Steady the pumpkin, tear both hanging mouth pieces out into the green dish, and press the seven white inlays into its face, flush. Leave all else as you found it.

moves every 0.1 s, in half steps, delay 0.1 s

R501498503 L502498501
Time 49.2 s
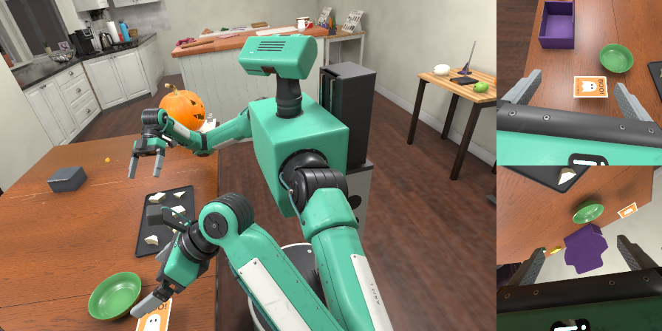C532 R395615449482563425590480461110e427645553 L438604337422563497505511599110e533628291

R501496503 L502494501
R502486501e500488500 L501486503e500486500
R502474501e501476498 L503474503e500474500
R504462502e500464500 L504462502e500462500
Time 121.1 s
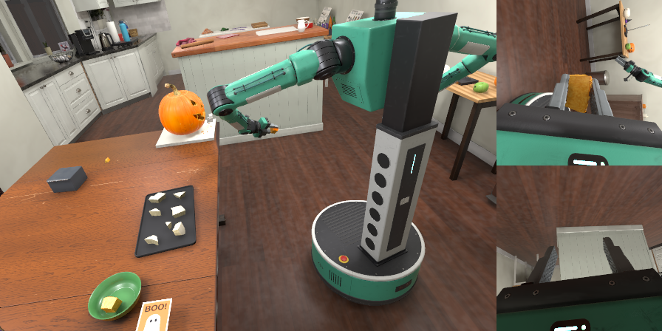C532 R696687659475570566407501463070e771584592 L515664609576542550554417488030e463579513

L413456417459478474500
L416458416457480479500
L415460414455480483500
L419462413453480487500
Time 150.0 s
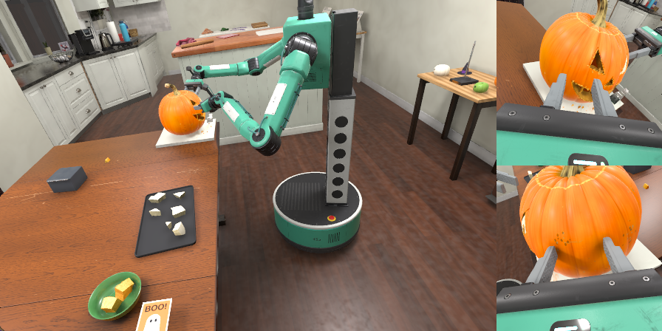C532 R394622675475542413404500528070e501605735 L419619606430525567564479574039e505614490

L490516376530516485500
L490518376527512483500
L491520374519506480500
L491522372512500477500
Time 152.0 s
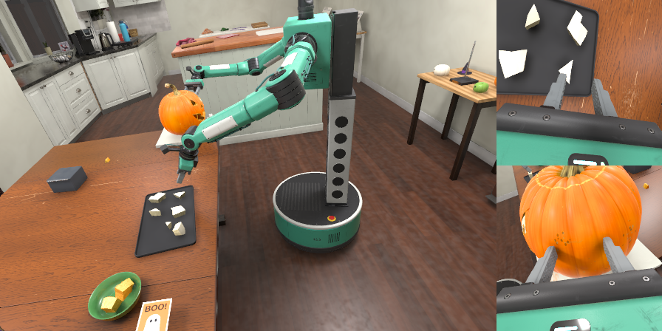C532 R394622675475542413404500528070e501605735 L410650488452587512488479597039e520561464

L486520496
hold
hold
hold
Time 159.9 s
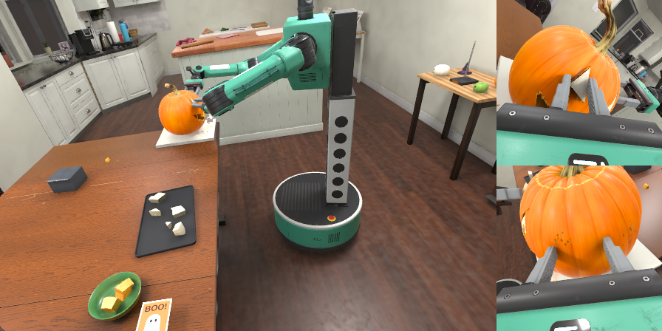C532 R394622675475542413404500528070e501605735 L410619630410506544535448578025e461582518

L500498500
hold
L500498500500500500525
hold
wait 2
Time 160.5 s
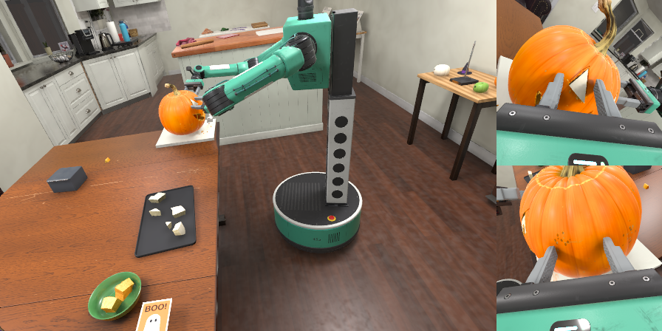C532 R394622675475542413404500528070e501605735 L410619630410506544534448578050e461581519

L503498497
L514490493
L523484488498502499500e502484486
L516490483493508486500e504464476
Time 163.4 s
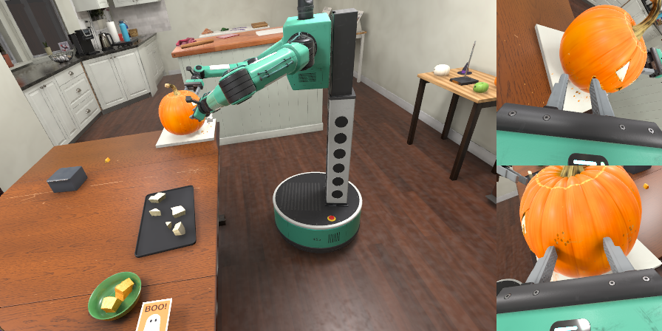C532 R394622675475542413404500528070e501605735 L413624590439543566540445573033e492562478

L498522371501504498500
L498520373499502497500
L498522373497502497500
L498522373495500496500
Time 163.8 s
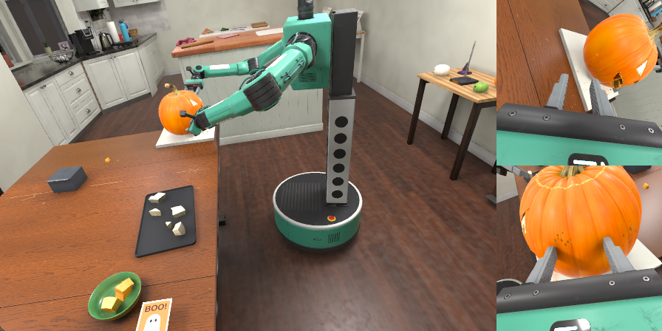C532 R394622675475542413404500528070e501605735 L413629566441544568541444572033e505563470

L497522370492498494500
L498524371491496492500
L498524373489494491500
L499526369487494490500
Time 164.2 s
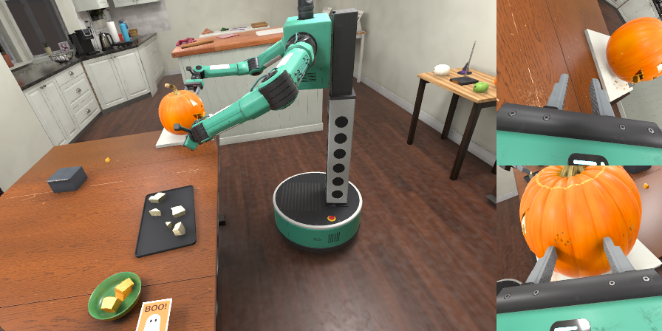C532 R394622675475542413404500528070e501604735 L412635535443551564537446576033e518560465

L501524370485492489500
L500524367482490486500
L499524369479488487500
L500524367476488485500
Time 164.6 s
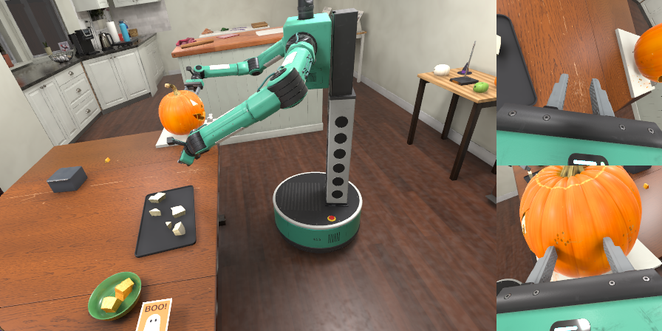C532 R394622675475542413404500528070e501604735 L411639510444561556529452582033e522560464

L503524366475488483500
L501522366472486484500
L502522364470484483500
L503522364468482482500
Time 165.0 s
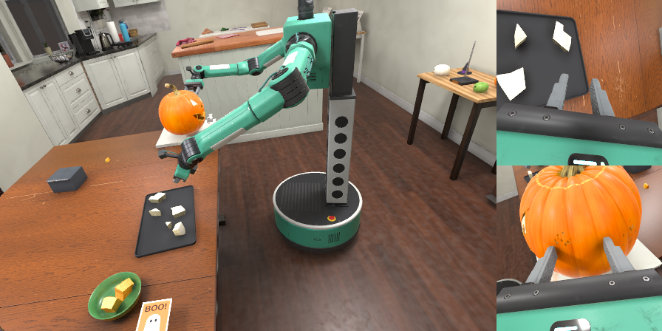C532 R394622675475542413404500528070e501604735 L411645478448577536515467593033e522560464

L503524364467482481500
L500524372467484481500
Re494500493 L498528388470486485500e447504517
L491534429479490489500
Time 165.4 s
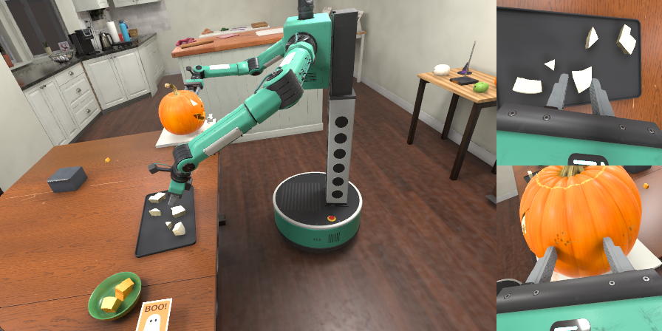C532 R394622675475542413404500528070e501604735 L411651450456589511501488599033e515561466

L483532469489496495500
L490524493
hold
hold
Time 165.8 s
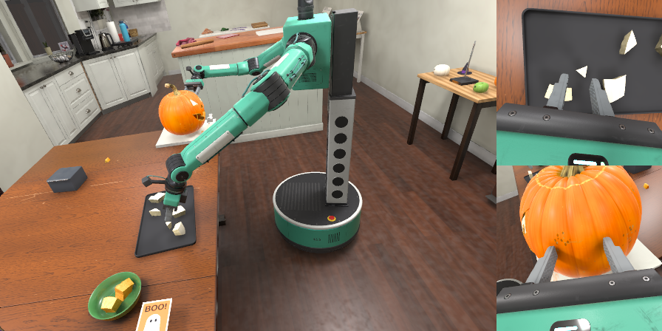C532 R394622675475542413404500528070e501604735 L409657443459591503498495600033e509562468

hold
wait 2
L501498503
L502498505
hold
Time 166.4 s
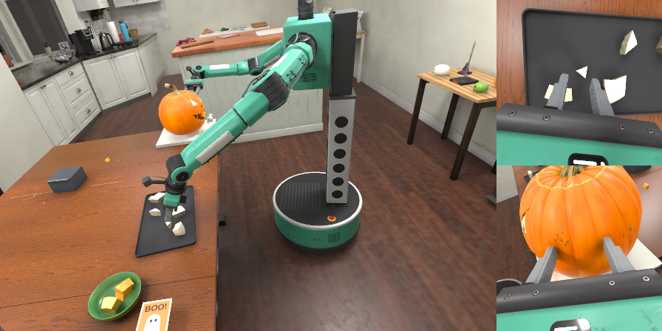C532 R394622675475542413404500528070e501604735 L409657443459591503498496600033e509562468

hold
hold
L495512502499498502500
L486528503
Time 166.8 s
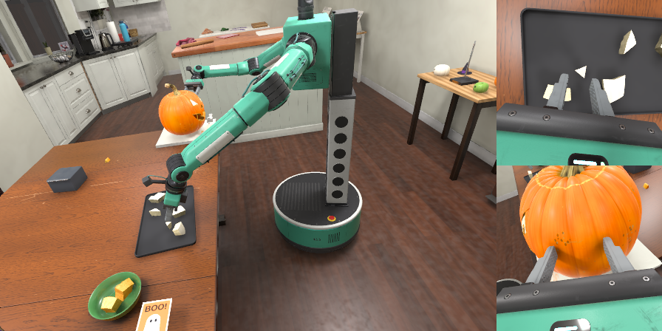C532 R394622675475542413404500528070e501604735 L408658443459591503497496600033e509563469

L481540505499500502500
L481540505498500504500
L485532504
L490524502
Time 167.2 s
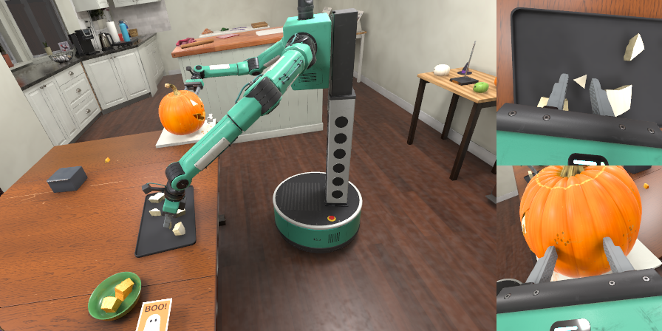C532 R394622675475542413404500528070e501604735 L405666444457590502497496600033e503566471

L495512502
hold
hold
hold
hold
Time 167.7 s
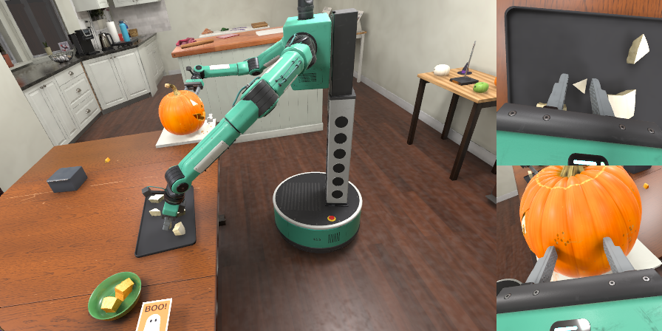C532 R394622675475542413404500528070e501604735 L403668444457590502497496600033e500569473

L502498501500500500483
hold
hold
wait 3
L502472501
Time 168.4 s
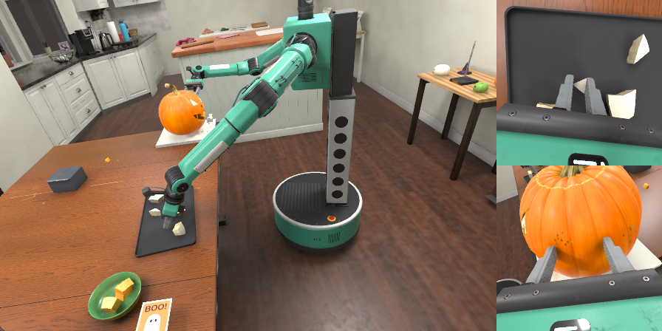C532 R394622675475542413404500528070e501604735 L403668444457590502497496600018e500569473

L501446507502500501500
L499428532509502504500
L498430566519506506500
L495440602528510510500
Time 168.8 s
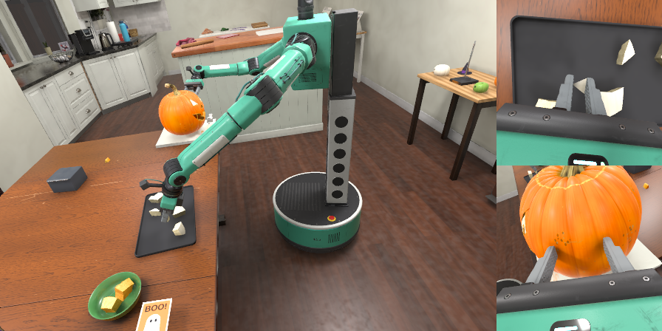C532 R394622675475542413404500528070e501604735 L403657449456589506498492600018e507563469

L494456626534512512500
L495466635533514514500
L496468637533514514500
L500470637530512515500
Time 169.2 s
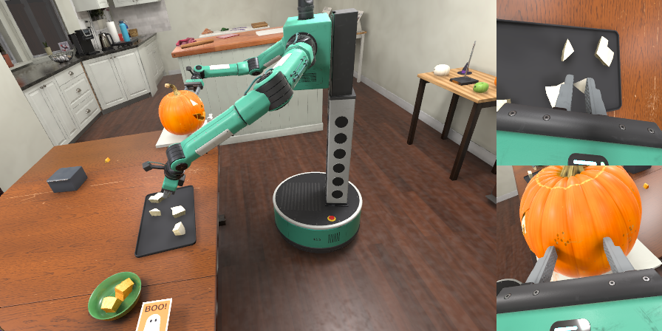C532 R394622675475542413404500528070e501604735 L402649475450581530508470595018e513562467

L502470633528510516500
L504472634525510517500
L504472632523510518500
L509474632519508517500e493502501
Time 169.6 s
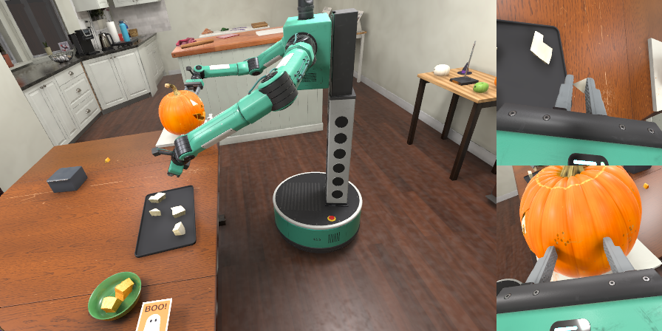C532 R394622675475542413404500528070e501604735 L402643503444568548519454587018e515562466

L512474631516506518500e488500503
L512474629514504519500
L514478626511502520500
L515482613507500518500
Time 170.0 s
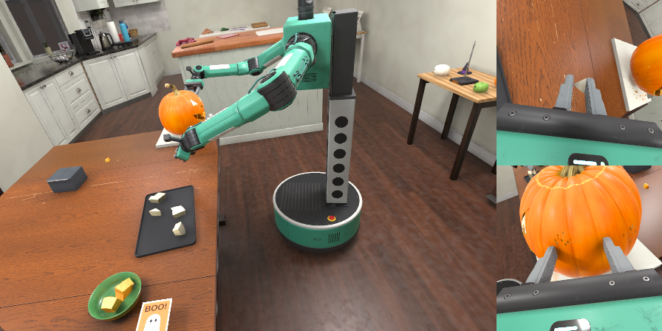C532 R394622675475542413404500528070e501605735 L404638531438554557529448580018e513563467

L514484600506500516500
L514482591504498515500
L516486585504496515500
L517488583502496516500
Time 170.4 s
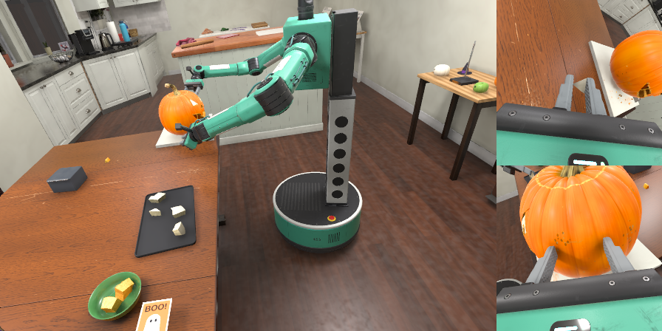C532 R394622675475542413404500528070e501605735 L407635549433545559534448579018e511567468

L517490581502494516500e487558516
L519484597503490519500e478572526
L526486613503486523500e466584538
L529484621502484527500
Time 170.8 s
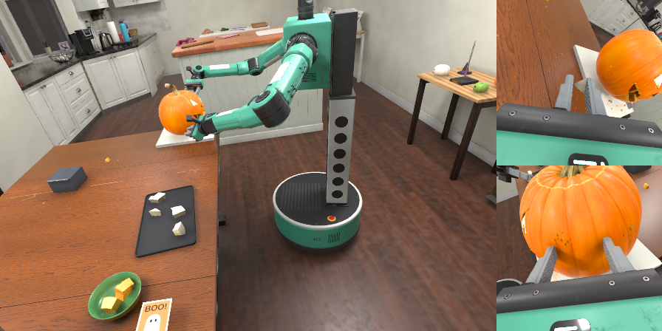C532 R394622675475542413404500528070e501604735 L411633568425535556536451579018e509579471

L531486622502482527500
L532488618503478528500
L537488618505474528500
L538488614505472528500
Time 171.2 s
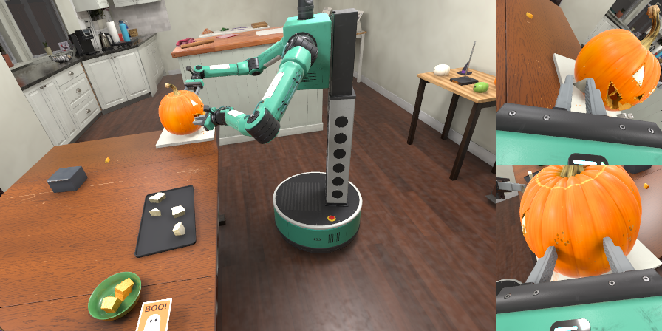C532 R394622675475542413404500528070e501604735 L417629594413518545534456583018e500600484

L539488612505468530500e473626639
L542490611508466532500e485620657
L542490609510464533500e497606666
L539494602511466531500e505586667
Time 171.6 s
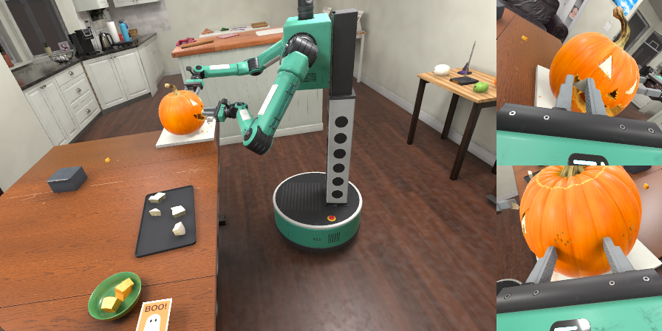C532 R394622675475542413404500528070e501604735 L426627621403493521522458588018e495632522

L531494591512468529500e506562655
L503500560509480519500
L479504528503492508500
L478504506501498503500
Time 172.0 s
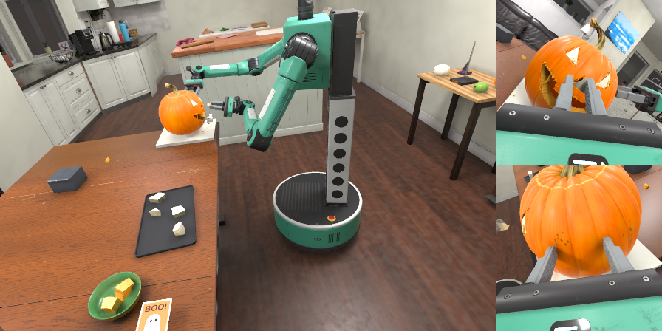C532 R394622675475542413404500528070e500605735 L431626637403476502513455589018e496640543

hold
hold
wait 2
L502498496
L501498494
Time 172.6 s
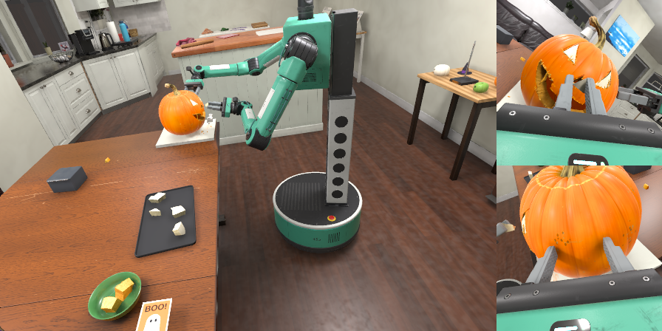C532 R394622675475542413404500528070e501605735 L428627638403475501513455589018e495640545

hold
L501500494
hold
hold
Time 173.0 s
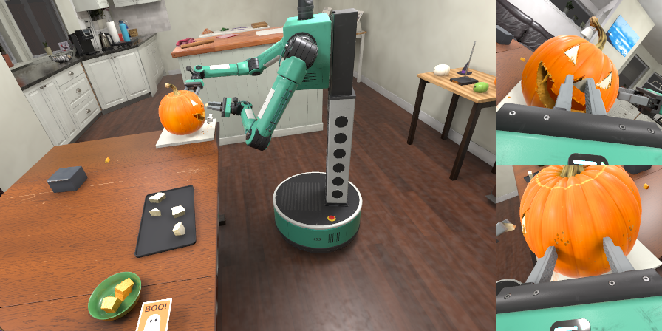C532 R394622675475542413404500528070e501605735 L428627638403475501513455589018e495640545

L490496504
L476494509501500498500
L477494508499500497500
L483498504
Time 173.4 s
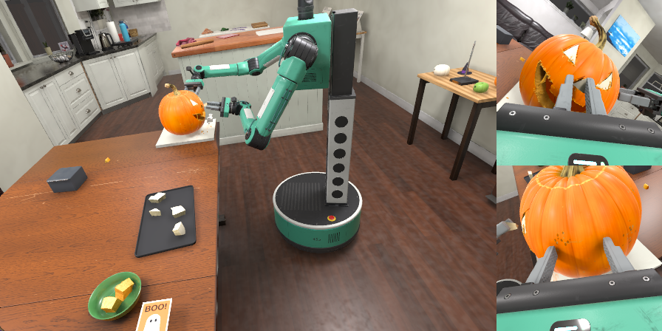C532 R394622675475542413404500528070e501605735 L425626639403476501512455589018e493639547

L487500501
L489502500
L494500499
hold
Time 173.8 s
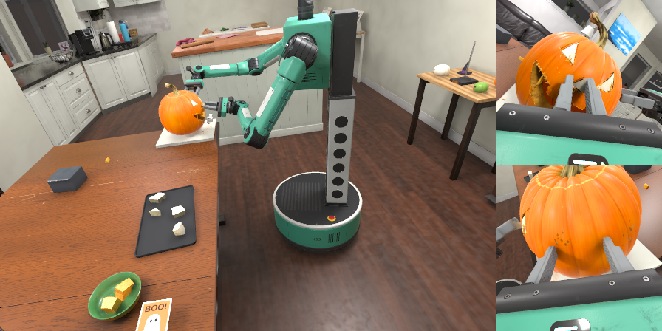C532 R394622675475542413404500528070e501605735 L422627640403476501512456589018e493639547

hold
L492500499
L487502499
L485502500
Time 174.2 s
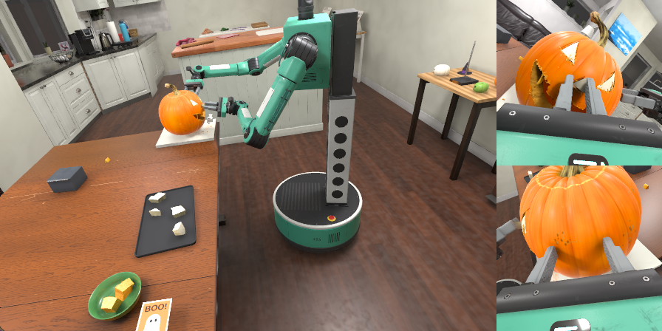C532 R394622675475542413404500528070e501605735 L421627640403476501512456589018e492639548

L485504500501500498500
hold
L494500498
hold
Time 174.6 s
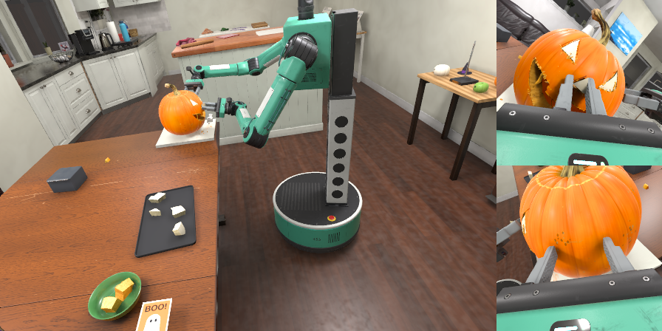C532 R394622675475542413404500528070e501605735 L420627640403476501512455589018e492639548

hold
L494500498500500500532
hold
L495500496
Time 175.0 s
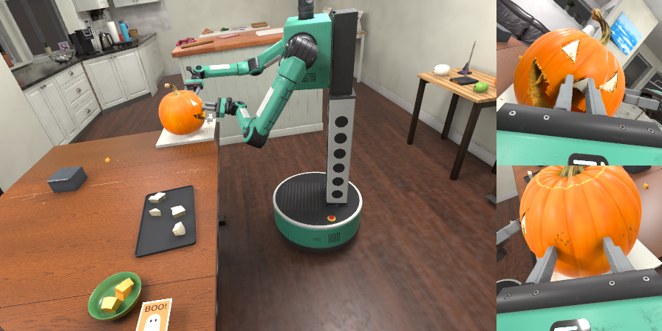C532 R394622675475542413404500528070e500605735 L420627640403477501512455589026e492639548

hold
L509496495
L524492495
L529492493499504491500
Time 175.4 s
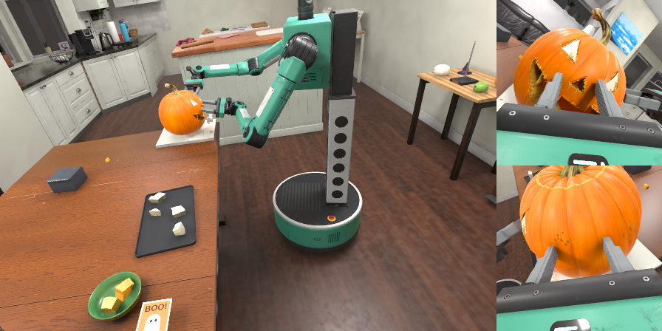C532 R394622675475542413404500528070e501605735 L419627640403477501512455589050e492639548

L516500487498510475500e502494466
L503508482497516462500e496486453
L496512479495520455500e492482449
L495512481495520455500
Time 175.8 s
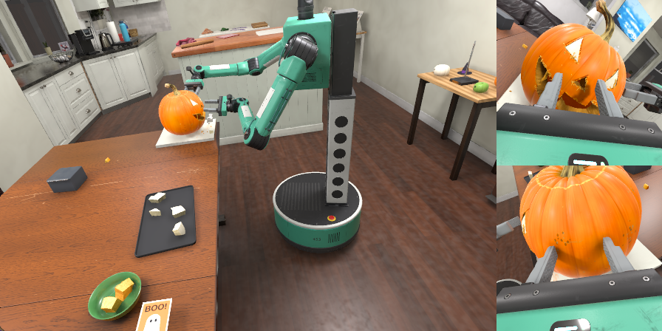C532 R394622675475542413404500528070e501605735 L423628637401497510510455589050e492637539

L496510483497518462500
L494506489498512473500
L491502496499506487500
L489502500
